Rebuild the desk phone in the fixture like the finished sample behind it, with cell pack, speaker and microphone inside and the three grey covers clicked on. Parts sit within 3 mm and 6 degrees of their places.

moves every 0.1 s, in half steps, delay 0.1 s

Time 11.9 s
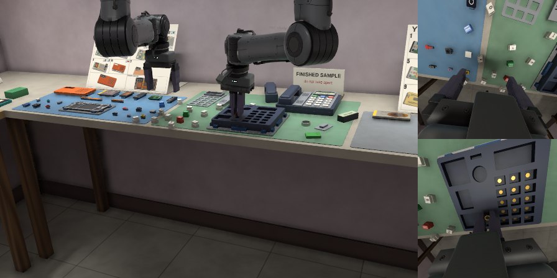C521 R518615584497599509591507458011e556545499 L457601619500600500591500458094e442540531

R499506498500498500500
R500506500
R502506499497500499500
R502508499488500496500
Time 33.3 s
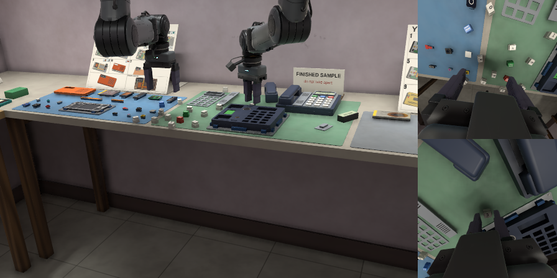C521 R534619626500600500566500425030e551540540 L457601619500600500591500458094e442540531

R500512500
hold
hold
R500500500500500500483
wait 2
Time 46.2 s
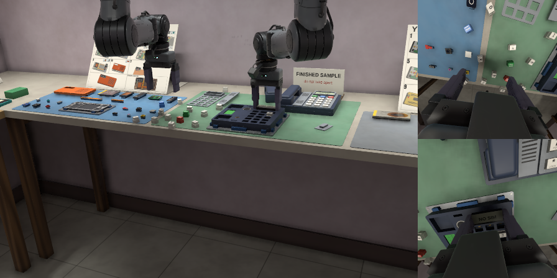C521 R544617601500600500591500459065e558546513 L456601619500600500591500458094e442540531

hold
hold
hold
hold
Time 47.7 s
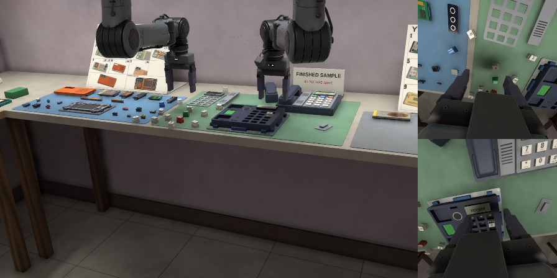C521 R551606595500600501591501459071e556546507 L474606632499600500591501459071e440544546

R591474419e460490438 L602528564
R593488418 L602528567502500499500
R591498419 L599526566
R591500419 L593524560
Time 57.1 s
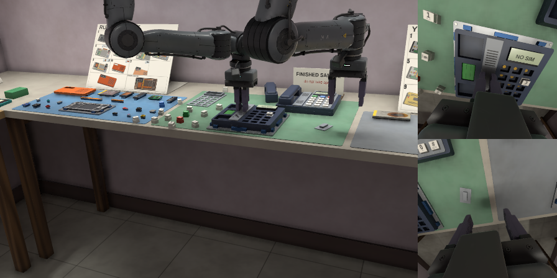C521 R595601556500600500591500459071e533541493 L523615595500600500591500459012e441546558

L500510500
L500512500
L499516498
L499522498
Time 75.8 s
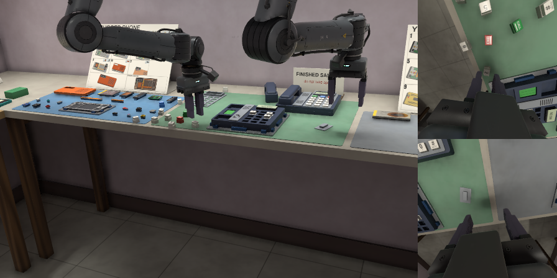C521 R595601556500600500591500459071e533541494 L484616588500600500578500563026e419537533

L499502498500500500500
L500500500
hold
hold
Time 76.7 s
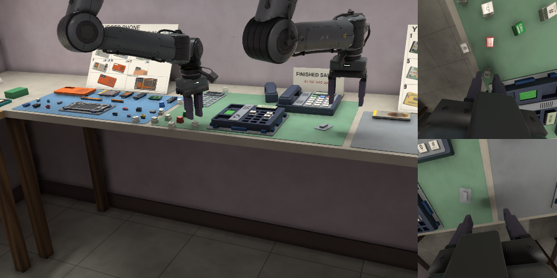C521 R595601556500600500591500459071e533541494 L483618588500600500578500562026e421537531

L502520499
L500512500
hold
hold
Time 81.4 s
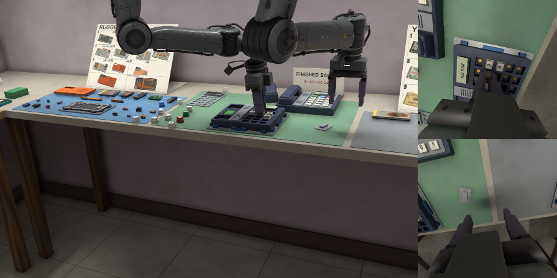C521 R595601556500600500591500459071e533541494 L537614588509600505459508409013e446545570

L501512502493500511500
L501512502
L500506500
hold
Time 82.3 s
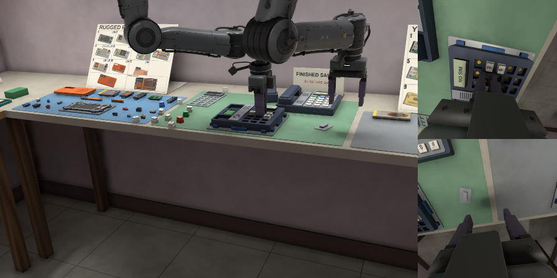C521 R595601556500600500591500459071e533541494 L537617588501600500458500409022e452545568

hold
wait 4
L500498500
L500496500
L500490500
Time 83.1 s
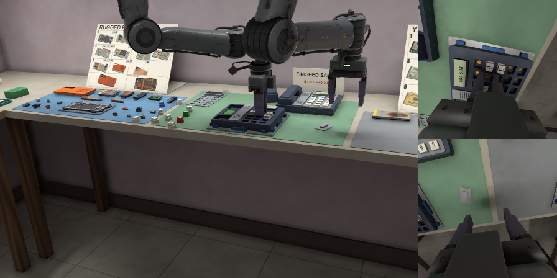C521 R595601556500600500591500459071e533541494 L537616588501600500458500409019e452545568

L495484503500496500511
L487482506500488500500
L463486513501470502500
L432494527500444500500
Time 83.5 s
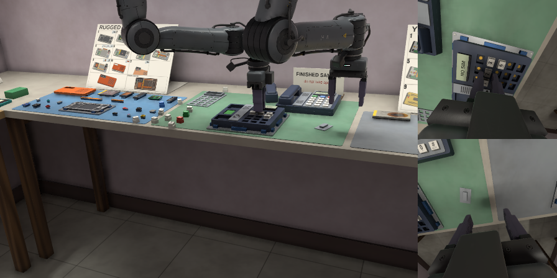C521 R595601556500600500591500459071e533541494 L534612590500600501469501405019e449546565

L407500540498424501500
L392500545498412501500
L390500546500406500500
L388504547501406502500
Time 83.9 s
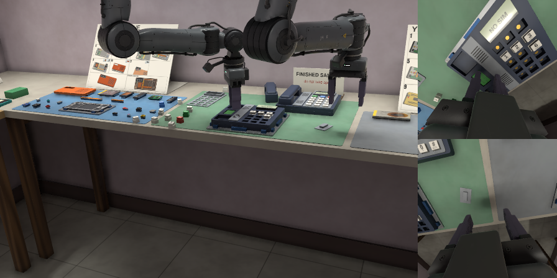C521 R595601556500600500591500459071e533541494 L514612598500600500525499403030e437545558

L389506549501406502500
L389510549500406500500
L394512546500410500500
L404514542501416502500
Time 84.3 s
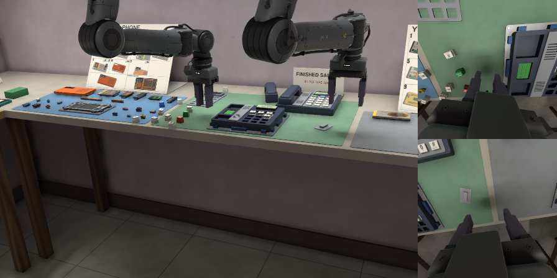C521 R595601556500600500591500459071e533541494 L489614609500600499583499445030e429543545

L425512534501434502500
L456506520501462502500
L482502509501484502500
L495502503502494499500
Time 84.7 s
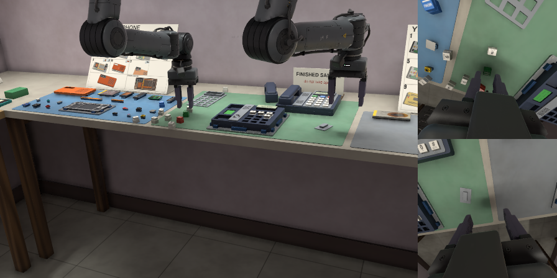C521 R595601556500600500591500459071e533541494 L474616615500600499599500484030e432541537

hold
L503500501500502500500
hold
hold
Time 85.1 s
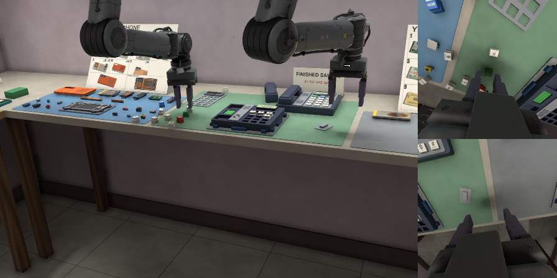C521 R595601556500600500591500459071e533541494 L474616615500600500599500485030e432541537

hold
L502504499
L503508501500502500500
L504516502
L504524502500504500500
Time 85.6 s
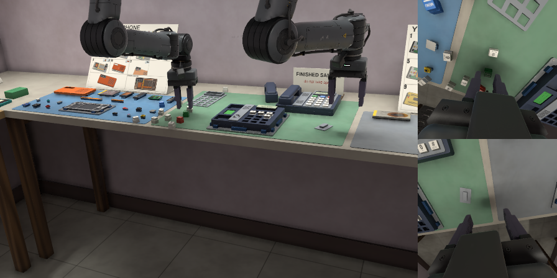C521 R595601556500600500591500459071e533541494 L474617615500600500599500484030e432542538

L503520501
L500512500
hold
hold
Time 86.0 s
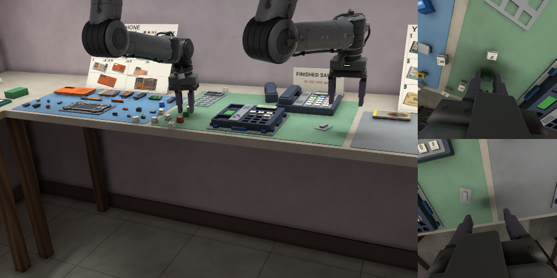C521 R595601556500600500591500459071e533541494 L475621615500600500598500482030e433542539

L502500499500500500483
hold
hold
hold
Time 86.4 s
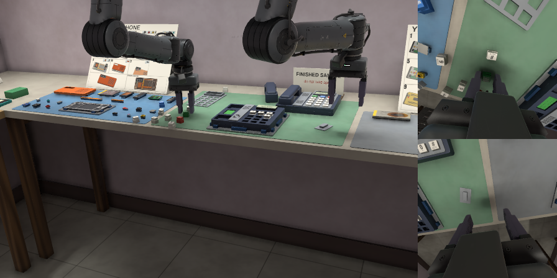C521 R595601556500600500591500459071e533541494 L475621615500600500598500482022e433542539

hold
hold
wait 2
L500492500
L505478497
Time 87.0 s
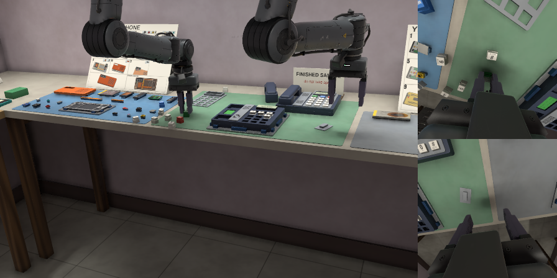C521 R595601556500600500591500459071e533541494 L475620615500600500598500482017e433542539

L527456491500504500500
L551440483502506499500
L580442474502510496500
L604458467502514496500
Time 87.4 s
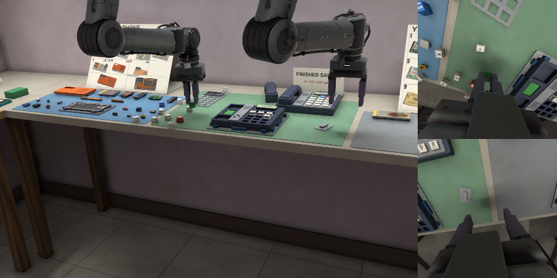C521 R595601556500600500591500459071e533541494 L483610613501600501598500479017e430542540

L616478464502514496500
L616492464503514493500
L617500461502514492500
L614502461502514492500
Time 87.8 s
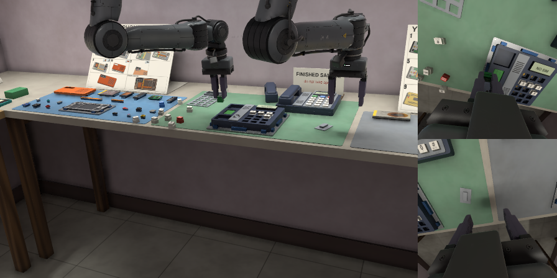C521 R595601556500600500591500459071e533541493 L512606603505600503594497467017e432545554

L607508465503514493500
L594514470503512493500
L565520479501508495500
L533522489
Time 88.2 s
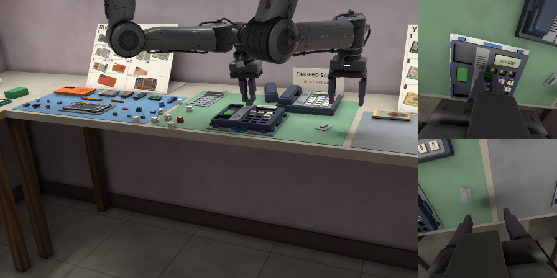C521 R595601556500600500591500459071e533541493 L532609597509599505591494459017e443546560

L510520496
L502512499
L500506500
hold
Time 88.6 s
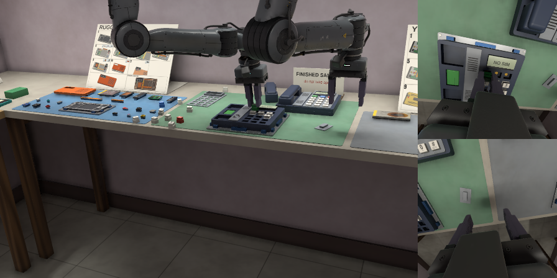C521 R595601556500600500591500459071e533541494 L533612596510599505591493458017e445546560

hold
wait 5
L499502503502500499500
L499504503
L500506500
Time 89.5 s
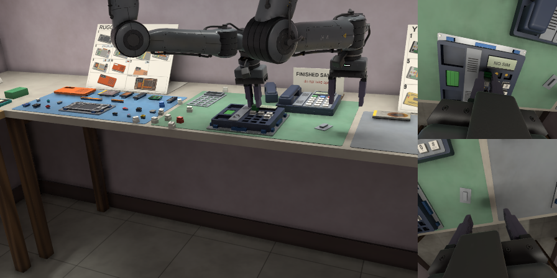C521 R595601556500600500591500459071e533541494 L533613597510599506591493458017e445546560

L499506498499500503500
L499506498499500505500
L500508500494500513500
L501510502490500518500
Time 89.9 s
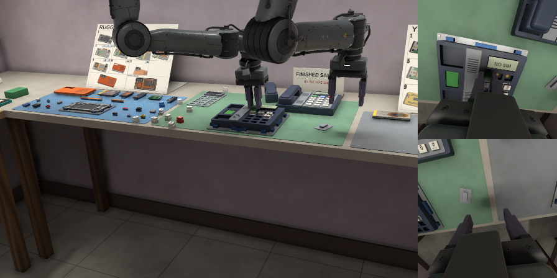C521 R595601556500600500591500459071e533541494 L533614597507600505591496458017e445546561

L501508502493500511500
L500506500
hold
hold
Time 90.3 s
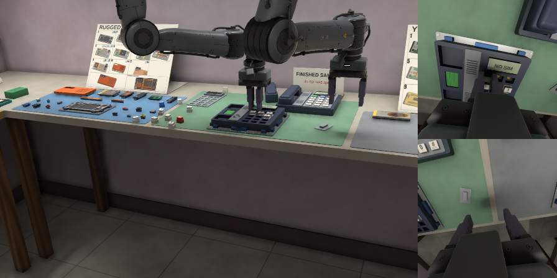C521 R595601556500600500591500459071e533541494 L533616597500600500591500458017e451546563

hold
L500500500500500500510
L500500500500500500506
hold
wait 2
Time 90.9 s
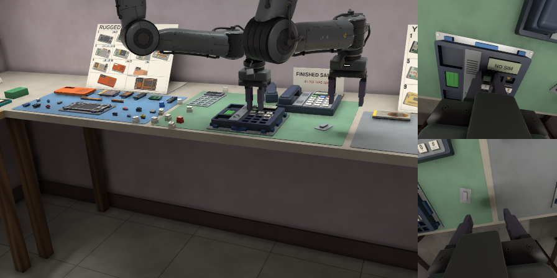C521 R595601556500600500591500459071e533541494 L533616597500600500591500458027e451546563

hold
L500498500
hold
L500496500
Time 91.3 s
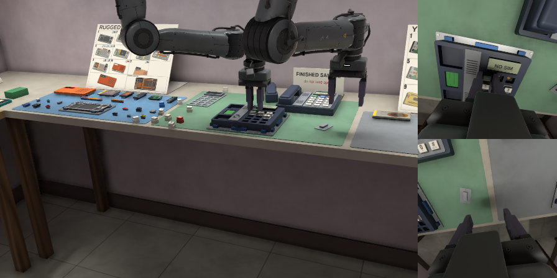C521 R595601556500600500591500459071e533541494 L534615597500600500591500458023e451546563

L497492499
L482486502500502500507
L457482503500506500500
L426484505500508500500
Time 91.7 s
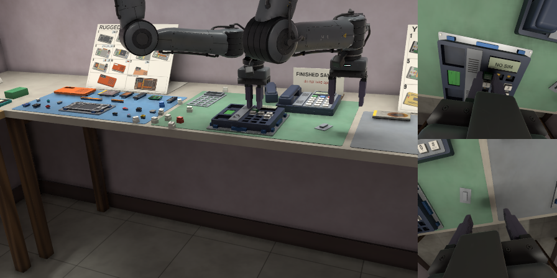C521 R595601556500600500591500459071e533541494 L532613597500600500591500458023e449546562

L398492506500512500500
L382502506500514500500
L375508506499514503500
L376510508499516503500
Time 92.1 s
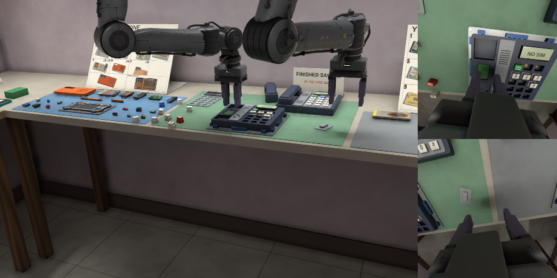C521 R595601556500600500591500459071e533541494 L511611598501600500587500450030e432545554

L377514510500516500500
L380516508500514500500
L389514507500512500500
L415510507500510500500
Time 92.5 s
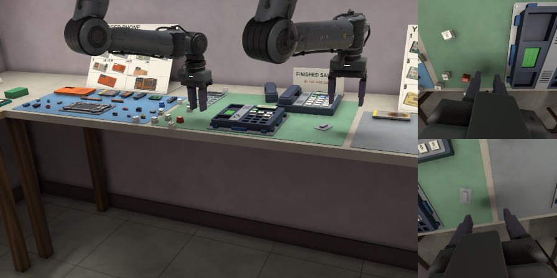C521 R595601556500600500591500459071e533541494 L483614600500600500580500440030e421539537

L450506502501506502500
L478502502
hold
hold
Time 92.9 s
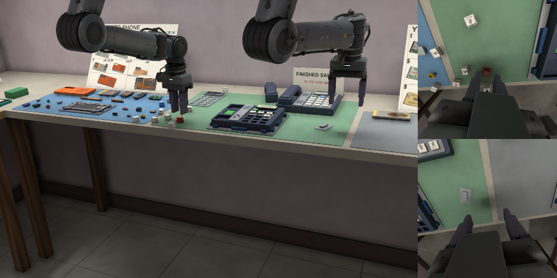C521 R595601556500600500591500459071e533541494 L470616600500600500577500436030e421536529

hold
hold
hold
L501510502
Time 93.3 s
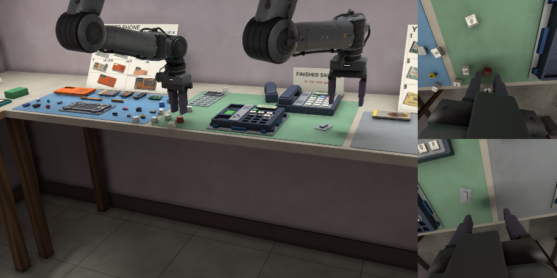C521 R595601556500600500591500459071e533541494 L470616601500600500577500436030e420536529

L501520502e495504515
L501524502
L500522500
L501514497
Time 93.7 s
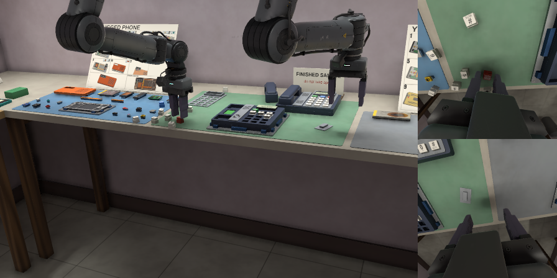C521 R595601556500600500591500459071e533541494 L470621601500600500577500436030e419537532

L502504499
hold
L500500500500500500483
L500500500
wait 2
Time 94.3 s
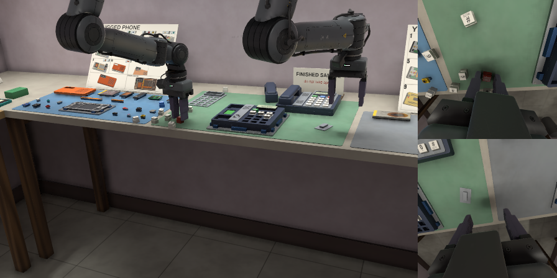C521 R595601556500600500591500459071e533541494 L471621601500600500577500436030e419537533

hold
hold
hold
hold
L500490500
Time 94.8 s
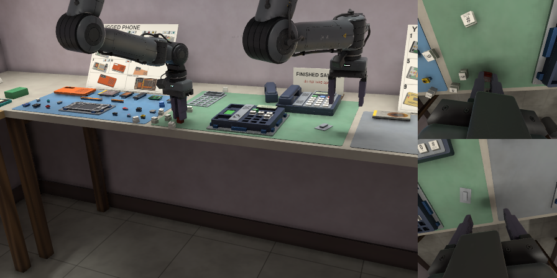C521 R595601556500600500591500459071e533541494 L471621601500600500577500436017e419537533

L504478500500506500500
L520458497500522500500
L538444493498542501500
L559452492499564503500
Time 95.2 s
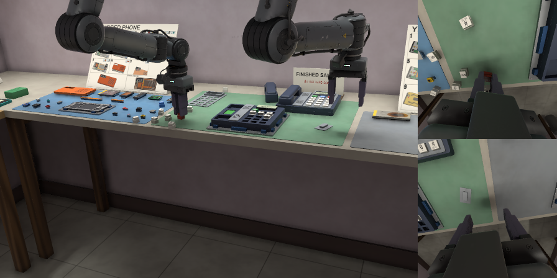C521 R595601556500600500591500459071e533541494 L474614600500600500569500427017e419537533

L576470491501582502500
L583486489501590502500
L584496488499592503500
L584500488501592502500
